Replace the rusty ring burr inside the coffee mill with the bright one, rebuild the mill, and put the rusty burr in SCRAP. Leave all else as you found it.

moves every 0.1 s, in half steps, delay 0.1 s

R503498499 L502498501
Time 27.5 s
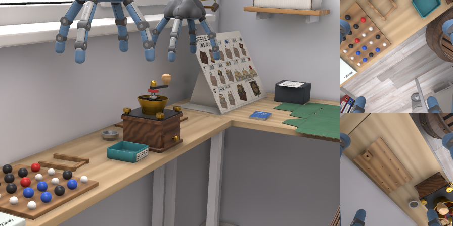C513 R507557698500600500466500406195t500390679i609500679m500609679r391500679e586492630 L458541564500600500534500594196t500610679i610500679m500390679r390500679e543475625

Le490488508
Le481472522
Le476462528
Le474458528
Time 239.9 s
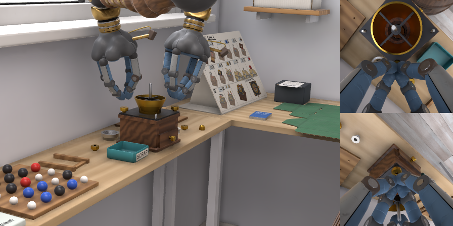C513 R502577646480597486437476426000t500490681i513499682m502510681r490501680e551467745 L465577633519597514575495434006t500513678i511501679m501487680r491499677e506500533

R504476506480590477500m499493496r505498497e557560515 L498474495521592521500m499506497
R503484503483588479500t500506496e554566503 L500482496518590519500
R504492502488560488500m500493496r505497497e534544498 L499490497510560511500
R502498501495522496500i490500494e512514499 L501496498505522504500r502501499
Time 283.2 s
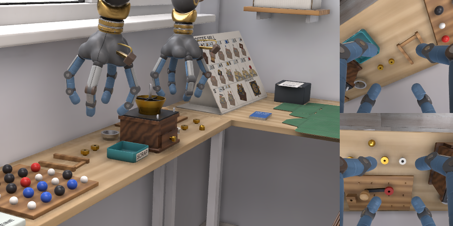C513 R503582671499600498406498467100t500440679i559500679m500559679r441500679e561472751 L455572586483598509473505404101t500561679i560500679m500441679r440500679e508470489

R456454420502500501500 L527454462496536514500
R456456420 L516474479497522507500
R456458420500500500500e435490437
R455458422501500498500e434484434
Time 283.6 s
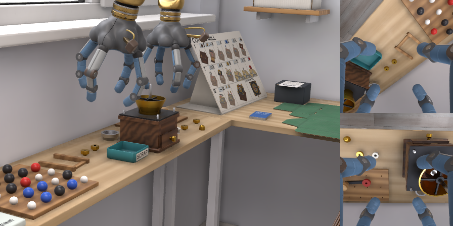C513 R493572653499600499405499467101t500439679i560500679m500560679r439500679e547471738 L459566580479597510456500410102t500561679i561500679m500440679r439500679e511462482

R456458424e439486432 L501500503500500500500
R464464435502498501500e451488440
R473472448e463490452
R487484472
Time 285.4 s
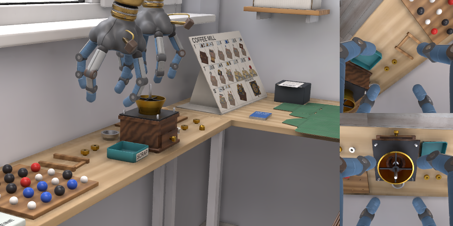C513 R483564637500600500406500467101t500439679i560500679m500560679r439500679e535467724 L458567580479597511456500410117t500569682i573500681m500432681r427500681e511462482

Lt500540498i572500477m500459498r428500477
Li550500478m500471496r450500478
Lt500515496i522500486r478500486
Li509500493r491500493
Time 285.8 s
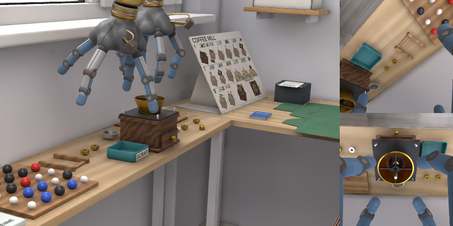C513 R483564637500600500406500467101t500439679i560500679m500560679r439500679e535467724 L458567580479597511456500410194t500607680i640500662m500393680r360500662e511462482

Lt500502499
R504502502 Lt500493500m500502500
R504522502 L506496507t500485500m500508499
R504544502 L508496512t500487500m500511500
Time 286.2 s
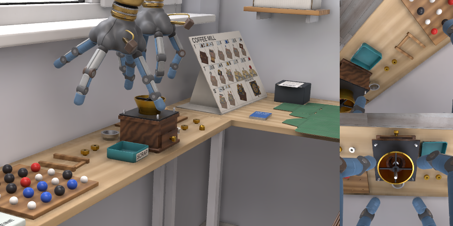C513 R483567637500600500406500467101t500439679i560500679m500560679r439500679e536469724 L459566580479597511456500410190t500603679i646500657m500394679r354500657e511463482

R505552503 L509498515t500491500m500511500
R505548504e504522486 L510498516t500495500m500511500
R503542503e500516485 L510498516t500496500m500511500
R502536501 L509498513t500496500m500511500
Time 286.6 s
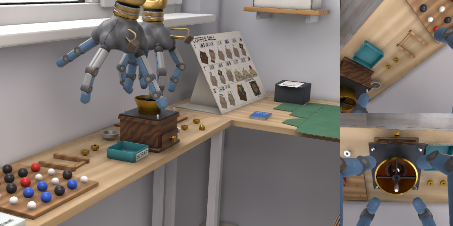C513 R484578637500600500406500466101t500439679i560500679m500560679r439500679e537474721 L460566584479597511456500410165t500593679i646500657m500408679r354500657e510464484

R504534502 L510498511t500494500m500511500
R504530502 L509498513t500493500m500511500
R502516501 L509498513t500492500m500511500
L510498516t500492500m500512500
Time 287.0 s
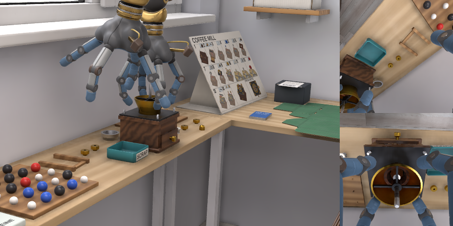C513 R484584637500600500406500467101t500439679i560500679m500560679r439500679e538477719 L462566586479597510456500410147t500586679i646500657m500419679r354500657e509465485

L510498516t500493500m500512500
R504498502 L509498513t500493500m500512500
L507498508t500492500m500512500
Lt500492500m500512500
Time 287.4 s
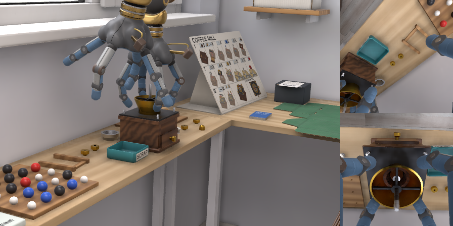C513 R484584637500600500406500467101t500439679i560500679m500560679r439500679e538477719 L463566589479597510456500410122t500576679i646500657m500435679r354500657e508466487

Lt500492500m500512500
Lt500489500m500512500
Rt500503500i497500500m500497500r502500500 Lt500488500m500513500
Rt500505500i495500500m500495500r505500500 Lt500488500m500513495
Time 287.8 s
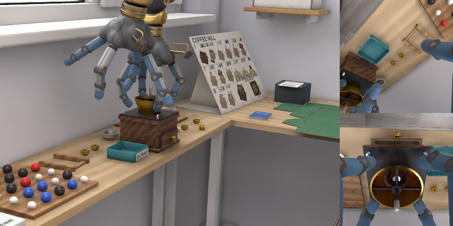C513 R484584637500600500406500467101t500440679i560500679m500560679r439500679e538477719 L463566589479597511456500410095t500563679i646500657m500449679r354500657e508466487

Rt500505500 Lt500488500m500506499
Rt500506500i495500500m500495500r505500500 Lt500488500m500504497
Rt500506500i495500500m500495500r505500500 Lt500487497m500502497
Rt500506500i495500500m500495500 Lt500499499m500503498
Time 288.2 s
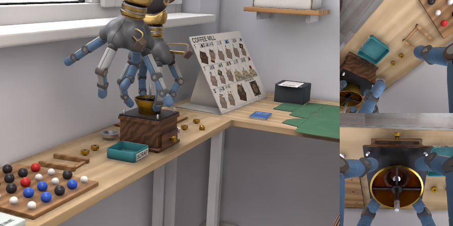C513 R484584637500600500406500467090t500446679i555500679m500555679r444500679e538477719 L463566589479597511456500410075t500550679i646500657m500456676r354500657e508466487

Rt500506500i495500500m500495500r504500500 Lt500495499i498500502m500510495r502500502
Rt500506500i495500500m500495500r504500500 Lt500498499i500499500m500500499r501500500
Rt500506500i495500500m500495500r504500500 Lt500493498m500502499
Rt500500499i495500500m501500500r504500500 Lt500490496i498500502m500507497r503500502
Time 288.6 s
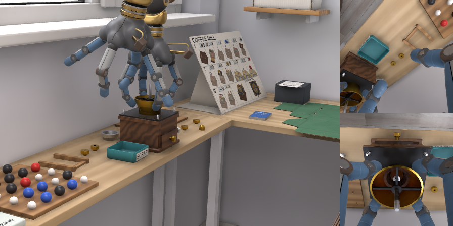C513 R484584637500600500406500467078t500452679i549500679m500550679r449500679e538477719 L463566589479597511456500410063t500545677i645500658m500462673r356500659e508466487

Rt500499499i501500500r504500500 Lt500499500i500500499m500499500r497500497
Rt500504499i498500499m500497499r501500500 Lt500496498i498500502m500506497r497500497
Rt500509498i492500497m500491497r506500498 Lt500503499i502500498m500493502r491500492
Rt500513497i485500496m500485496r512500497
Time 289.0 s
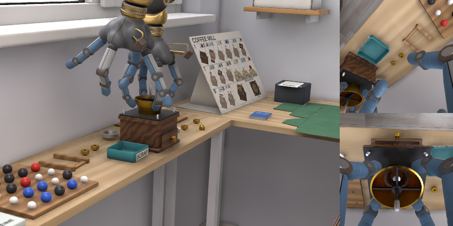C513 R484584637500600500406500467078t500452679i549500679m500550679r451500679e538477719 L463566589479597511456500410055t500539675i645500659m500465671r360500663e508466487

Rt500513496i484500495m500483495r514500495
Li502500498r496500496
Lr498500498
hold
Lr497500497
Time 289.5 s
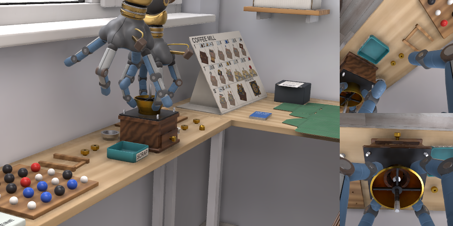C513 R484584637500600500406500466074t500455679i547500678m500549678r453500678e538477719 L463566589479597511456500410063t500541674i644500660m500459673r356500660e508466487

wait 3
R502494501
hold
hold
R508494502
R515494500
R520496500
R522496499
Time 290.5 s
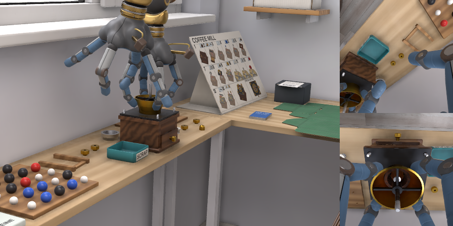C513 R485584637499600500406499466074t500456679i547501678m500549679r453501678e539477720 L463566589479597511456500410063t500541674i644500660m500459673r356500660e508466487

R521496498
R516496499
Rt500509497i486498496m502484495r514498496
hold
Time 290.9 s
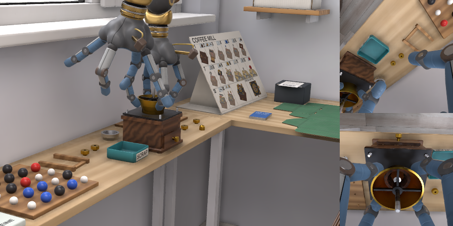C513 R487584637499600500406499467074t500456679i546502678m500549679r452501678e540478721 L463566589479597511456500410063t500541674i644500660m500459673r356500660e508466487

hold
R512496499m502482495r513499496
R514496498e495496497
hold
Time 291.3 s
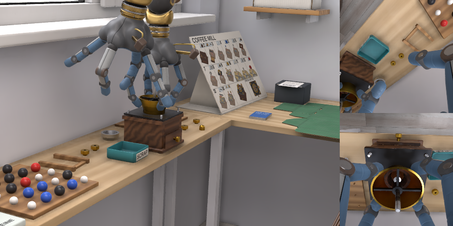C513 R488584637499600500406499467074t500456679i546501678m500549679r452501678e539478721 L463566589479597511456500410063t500541674i644500660m500459673r356500660e508466487

R507496499
R503496499
R498496499
R498496499
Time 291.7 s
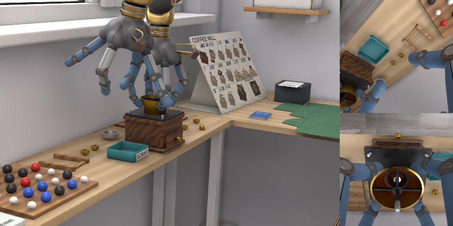C513 R488584637499600500406499467074t500455679i546501678m500548679r453500678e539477721 L463566589479597511456500410063t500541674i644500660m500459673r356500660e508466487

hold
hold
R502472501m501484495r513501496
R502450501
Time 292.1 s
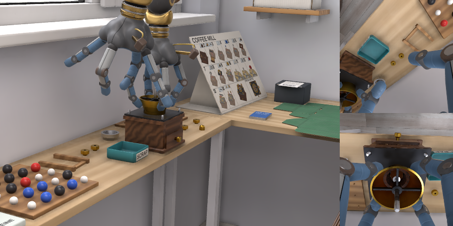C513 R488582637500600500406500467074t500455679i547500678m500548679r453500678e539477721 L463566589479597511456500410063t500541674i644500660m500459673r356500660e508466487

R502442501
R502438501e490472511
R504440502e490470508
R504442502e490472508
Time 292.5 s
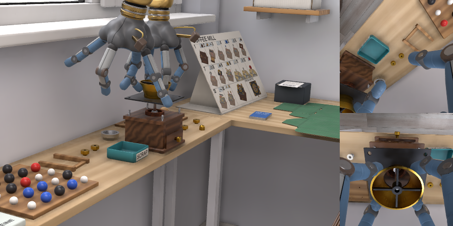C513 R488568637500600500406500467074t500455679i547500678m501548679r453501678e537471724 L463566589479597511456500410063t500541674i644500660m500459673r356500660e508466487

R504444502e490474507
R504446506e493476510 L504498506
R516456527e509480528 L517494530
R533470553e527486550 L531490556
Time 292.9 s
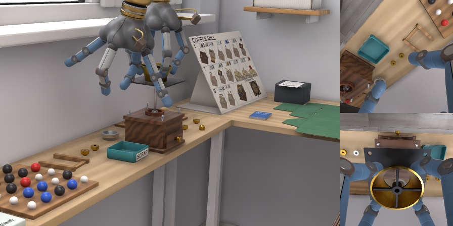C513 R490558640500600500406500467074t500455679i547500678m501548679r453501678e538466729 L465566593479597511456500410063t500541674i644500660m500459673r356500660e507467488

R543484575e543488564 L540486576
R549498584e552492568 L545486583499502502500
R551504585e557494566 L548490586
R552506583e559492563 L547494584
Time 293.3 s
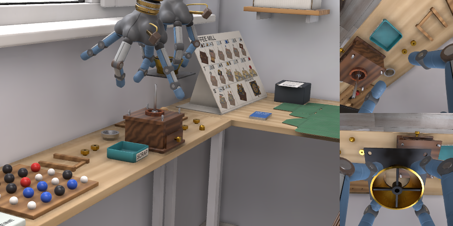C513 R499559657499600500406499467074t500455679i547500679m501548679r453501678e550464745 L473564609478597511455500410063t500541674i644500660m500459673r356500660e501473501

R550506583e563490560 L545498583
R550510583e566490557 L545502583
R550512583e564488552 L545512583
R549510580e565486550 L543522577500502500500
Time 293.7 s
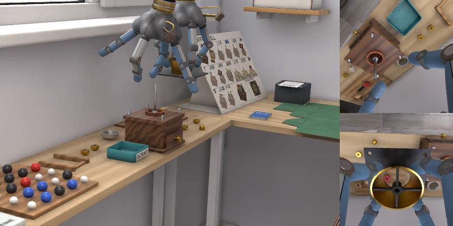C513 R509562675499600500406499466074t500455679i547500679m501548679r453501678e565461759 L483565628478597510456500410063t500541674i644500660m500459673r356500660e496480518

R541508568e557488539 L531532556
R532506550e543492526 L520538533
R520502524e519494511 L509524513
hold
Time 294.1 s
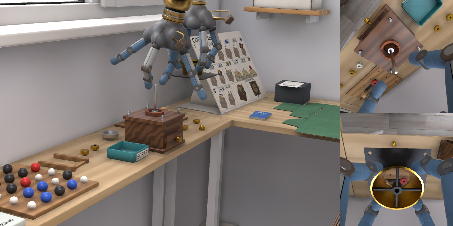C513 R516564687499600499406499466074t500455679i547500679m501548679r453501678e576460766 L488572637478597510455499411063t500541674i644500660m500459673r356500660e496486527

hold
L500500496502500501500
hold
Rm500484495r513499497
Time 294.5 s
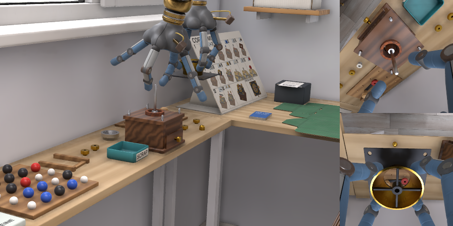C513 R516564687500600500406500467074t500455679i547500679m501548679r453501678e576459766 L487572637478597511455500411063t500541674i644500660m500459673r356500660e496486527

hold
hold
hold
R502496496 L502498496
hold
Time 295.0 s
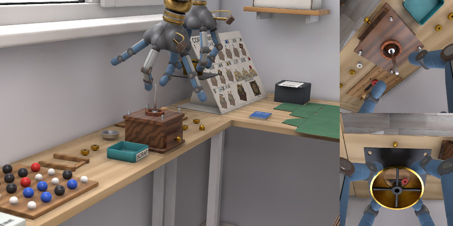C513 R516564687500600500406500467074t500455679i547500678m500548679r453500678e575459766 L487572637478597511455500411063t500541674i644500660m500459673r356500660e496486527

hold
hold
L501526498
L501552498
L503560499
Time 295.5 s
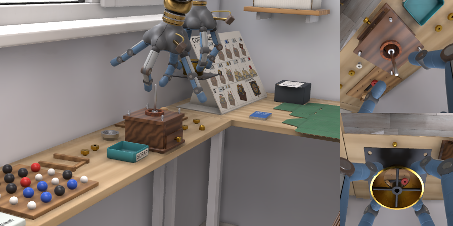C513 R516564687500600500406500467074t500455679i547500678m500548679r453500678e575460766 L487576637478597511455500411063t500541674i644500660m500459673r356500660e497488527

L501556498
L501548498
L503538499
L501530498
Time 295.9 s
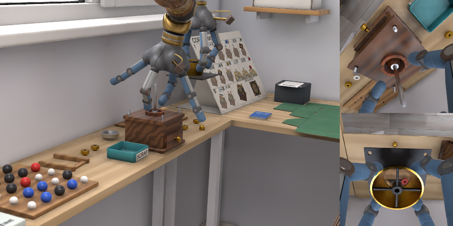C513 R516564687500600500406500467074t500455679i547500678m500548679r453500678e575459766 L487589637478597511455500411063t500541674i644500660m500459673r356500660e500493529

L503528499
L504520500
R500498500 Lt500501501
Lm501499502
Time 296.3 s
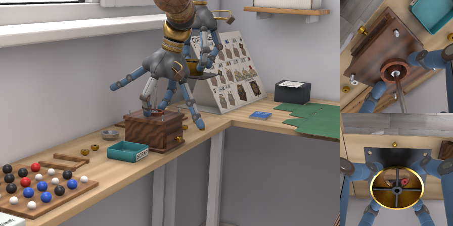C513 R516564687500600500406500467074t500455679i547500678m500548679r453500678e575460766 L487591637477597510455499411063t500541672i644500660m499459672r356500660e500493530

Ri486498496r513501496 Lt500501502
Lt500497497i502500498m501503497r498500498
Lt500494493m501505493
hold
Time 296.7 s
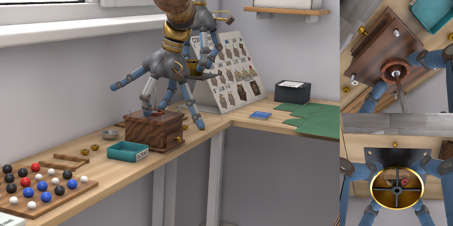C513 R516564687500600500406500467074t500455679i547500679m501548679r453501678e575460766 L487591637477597510455499411061t500541671i643500660m499460670r357500660e500493530

Lt500495495m501505494
Lm501500501
Lm500501500
Lt500499504i502500498m500506498r498500498
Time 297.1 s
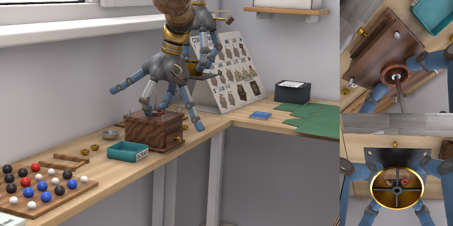C513 R516564687500600500406500467074t500455679i547500679m501548679r453501678e575460766 L487593637478597510455499411051t500535664i643500661m500465665r357500661e501494530

Lt500495502i498500501m500512494r502500501
Lt500491500i494500505m501516491r506500505
L503504499t500491498i493500506r507500506
Lt500489493i494500504m501516490r506500504
